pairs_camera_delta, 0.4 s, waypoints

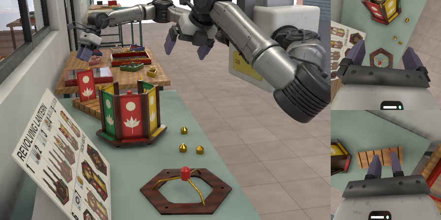R -353 -226 1561, -38 92 -5, -67 -23 70, 27. L 56 -169 1027, -36 62 70, 92 8 39, 94. Base. Camera 548, -3 -94 -35

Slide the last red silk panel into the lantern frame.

R: position x=+0 y=+61 z=+28 rotation rx=+0.1 ry=+0.8 rz=+0.6 | L: position x=+0 y=+0 z=-1 | base forward=+0 left=+0 turn_left=+0.0
